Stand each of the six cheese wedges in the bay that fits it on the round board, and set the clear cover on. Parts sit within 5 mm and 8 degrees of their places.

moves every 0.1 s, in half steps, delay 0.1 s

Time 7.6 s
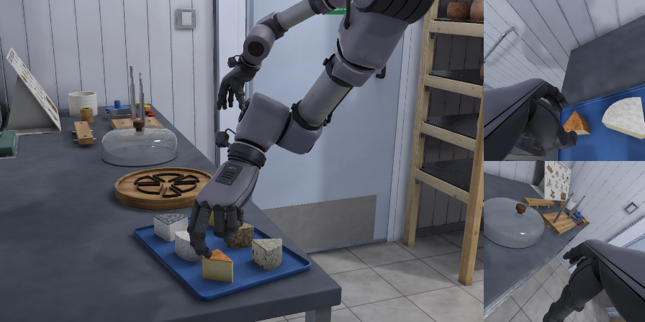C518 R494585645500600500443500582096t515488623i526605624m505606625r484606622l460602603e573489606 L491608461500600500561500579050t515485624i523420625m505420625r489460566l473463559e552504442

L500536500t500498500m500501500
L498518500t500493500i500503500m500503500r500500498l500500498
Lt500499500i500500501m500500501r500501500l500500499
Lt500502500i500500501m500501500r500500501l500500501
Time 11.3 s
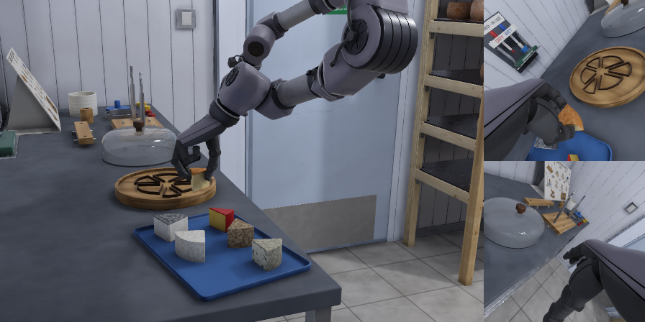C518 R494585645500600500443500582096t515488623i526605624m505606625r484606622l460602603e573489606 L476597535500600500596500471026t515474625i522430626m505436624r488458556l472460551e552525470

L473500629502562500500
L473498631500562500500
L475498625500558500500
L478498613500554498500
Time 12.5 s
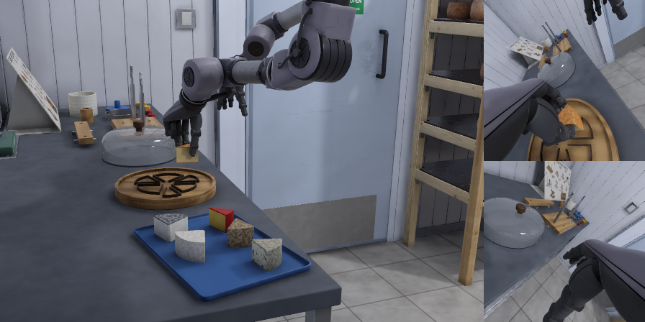C518 R494585644500600500443500582096t515488623i526605624m505606625r484606622l460602603e573489606 L468597578500600501555500416026t515474625i522430626m505436624r488458556l472460551e536532501

Lt501488497i499510497m500502499r500499500l500499499
hold
L500510498502500496500
L500520496505500491500
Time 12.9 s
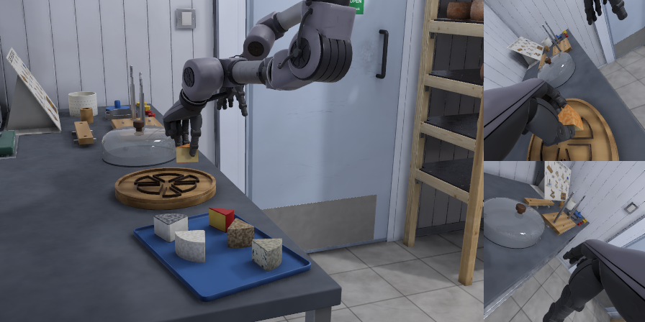C518 R494585644500600500443500582096t515488623i526605624m505606625r484606622l460602603e573489606 L468598578501600501555500416026t514474624i522431626m505435624r488457556l472459551e536532501

L496530496507500489500
L496534496509500487500
L496536498508500485500
L496530496509500489500
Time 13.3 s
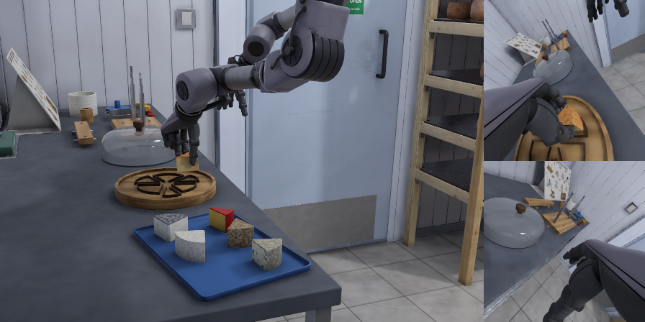C518 R494585644500600500443500582096t515488623i526605624m505606625r484606622l460602603e573489606 L468605578511599506555500416026t514474624i522431626m505435624r488457556l472459551e531531501

L494522497505500493500
L496514496
L494508497
L491504495498500502500
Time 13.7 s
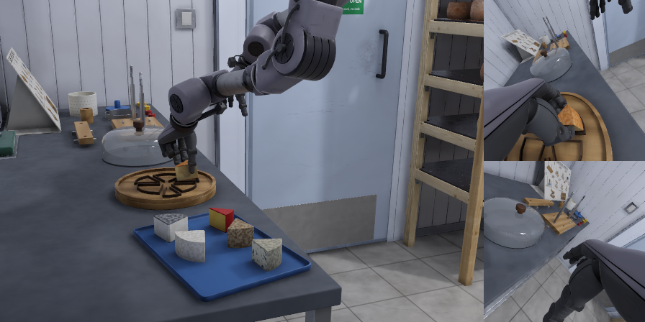C518 R494585645500600500443500582096t515488623i526605624m505606625r484606622l460602603e573489606 L467608577514599509555500416026t514474624i522431626m505435624r488457556l472459551e528531502

L494502497497500506500
L498502500493500511500
L506506503492500515500
L509506507490500517500
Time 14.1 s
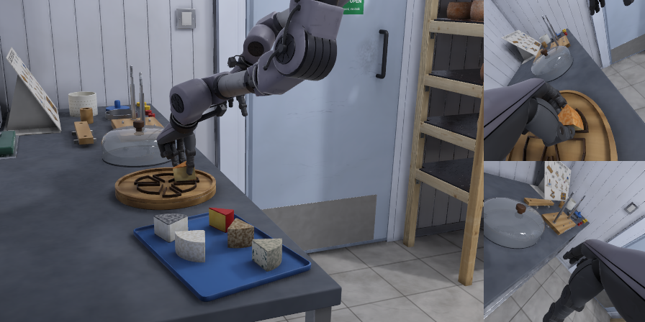C518 R494585644500600500443500582096t515488623i526605624m505606625r484606622l460602603e573489606 L466609577507600505555500416026t515474624i522431626m505435624r488457556l472459551e531531503

L509506505491500513500
L506504503495500509500
hold
hold
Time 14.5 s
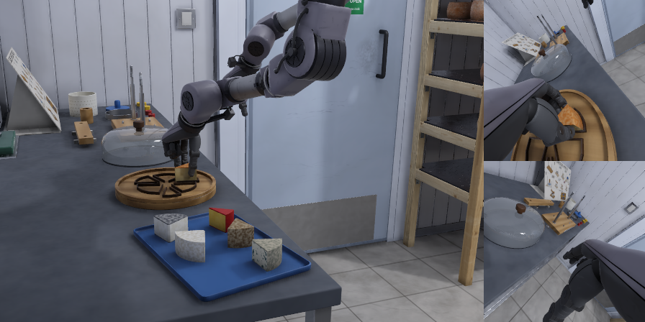C518 R494585644500600500443500582096t515488623i526605624m505606625r484606622l460602603e573489606 L467610577500600501555501416026t514474624i522431626m505435624r488457556l472459551e534532505

Lt503487497m500503500
hold
L500502500t502490498i499508498m500502499
Lt500497499i500503499m500500499
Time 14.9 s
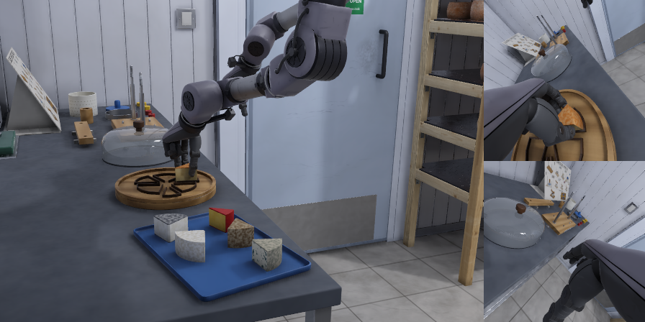C518 R494585644500600500443500582096t515488623i526605624m505606625r484606622l460602603e573489606 L467610577500600501555501416026t515474625i522430626m505436625r488457556l472459551e534532505

Lt499500500i500499500m500499500
L500500500t499500500m500499500
Lt500501500i500499500m500499500
Li500499500m500498500
Lt500503500i500497500m500496500
Lt500506500i500495500m500493501r500501503l500501502
Lt500505500i500497500r500501505l501502505
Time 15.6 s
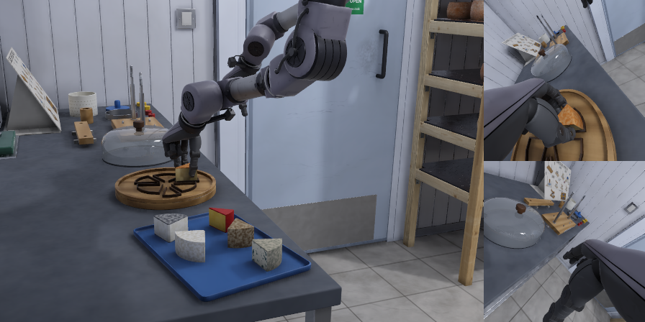C518 R494585644500600500443500582096t515488623i526605624m505606625r484606622l460602603e574489606 L467610577500600501555501416033t514477625i523427626m505431624r488457556l472459551e534532505

Lt501502500i500500499m500496501r500501505l501503506
Li500501500m500498500r500501505l500502505
Lr500501504l500500504
L500498500r500501504
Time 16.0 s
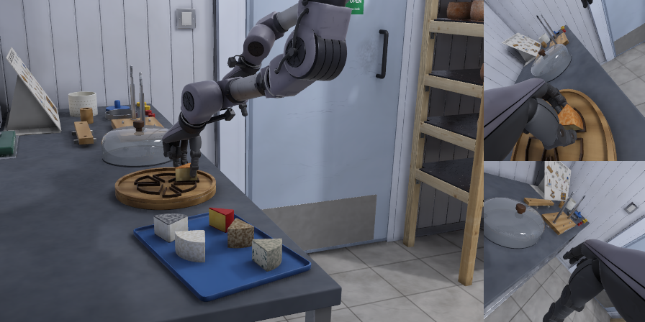C518 R494585644500600500443500582096t515488623i526605624m505606625r484606622l460602603e573489606 L467610577500600501555501416040t515481625i523425625m505426625r489459563l473463557e534532505

L500488500
L500474498t500501500i500499500m500499500r500501501l500500501
L503454492498494500500t500504500i500497500m500496500
L508438481498484500500
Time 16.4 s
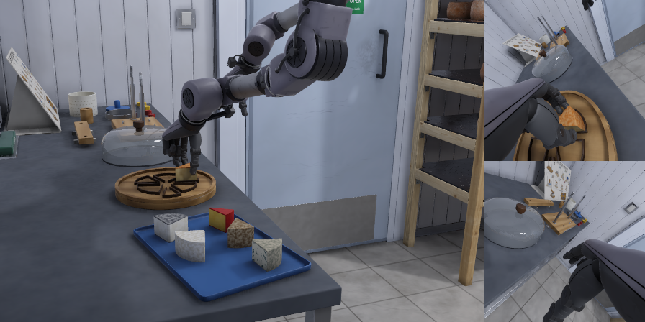C518 R494585644500600500443500582096t515488623i526605624m505606625r484606622l460602603e574489606 L467606577500600501555501416041t515481625i523425626m505425625r489460566l473462559e535532503

L519448454500458500500
L530470422500430500500
L541490393500406498500
L546496381500394500500
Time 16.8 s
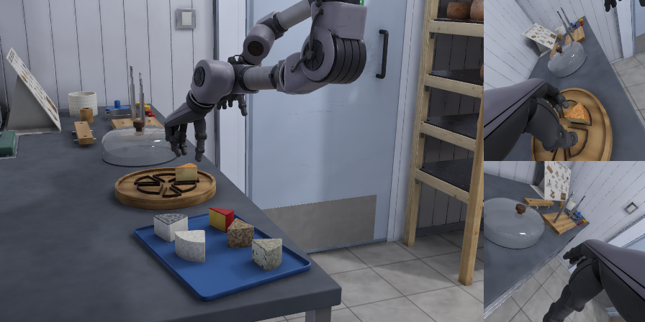C518 R494585644500600500443500582096t515488623i526605624m505606625r484606622l460602603e573489606 L470597568500600500575500434047t515484625i523423626m505422625r489460566l473462560e544532495

L547500372500386500500
L551502368498380500500
L550502366498380500500
L549502368498382500500
